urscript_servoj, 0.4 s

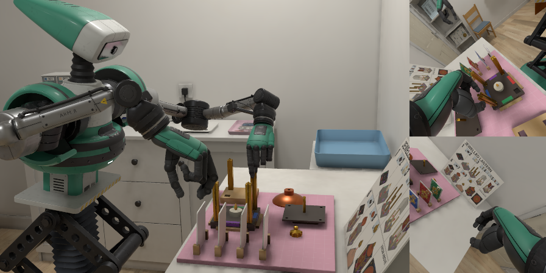R joints 76 95 -51 122 92 -68 14, 441 -345 264, 0 0 -100, 97 26 0, 24, tips 15 27 124, 23 66 125, 6 66 125, -10 40 66, -22 39 60. L joints 64 46 -48 94 100 -84 -50, 487 139 149, -4 -3 -100, 1 100 -3, 14, tips 15 -27 124, 16 -67 125, 6 -44 65, -10 -41 58, -22 -41 52. Torso joints 241. Base. Camera 700 -1192 585, -25 94 -24, 97 25 -4
servoj([1.3202, 1.6561, -0.8928, 2.1234, 1.6083, -1.1831, 0.2520]) # right
rq_move(192) # right
set_thumb([0.015, 0.027, 0.124]) # right
set_index([0.023, 0.066, 0.125]) # right
set_middle([0.006, 0.066, 0.125]) # right
set_ring([-0.010, 0.040, 0.066]) # right
set_little([-0.022, 0.039, 0.060]) # right
servoj([1.1178, 0.8043, -0.8424, 1.6430, 1.7483, -1.4709, -0.8797]) # left
rq_move(217) # left
set_thumb([0.015, -0.027, 0.124]) # left
set_index([0.016, -0.067, 0.125]) # left
set_middle([0.006, -0.044, 0.065]) # left
set_ring([-0.010, -0.041, 0.058]) # left
set_little([-0.022, -0.041, 0.052]) # left
set_torso([0.241])
set_base([0.000, 0.000, 0.0000])

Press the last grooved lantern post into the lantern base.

rq_move(191) # right
set_index([0.024, 0.067, 0.125]) # right
set_ring([-0.010, 0.040, 0.067]) # right
set_little([-0.021, 0.039, 0.060]) # right
servoj([1.0329, 1.0541, -0.7197, 1.8221, 1.8689, -1.5022, -0.9068]) # left
rq_move(204) # left
set_thumb([0.015, -0.023, 0.124]) # left
set_index([0.015, -0.070, 0.125]) # left
set_middle([0.006, -0.043, 0.073]) # left
set_ring([-0.010, -0.041, 0.063]) # left
set_little([-0.021, -0.040, 0.057]) # left
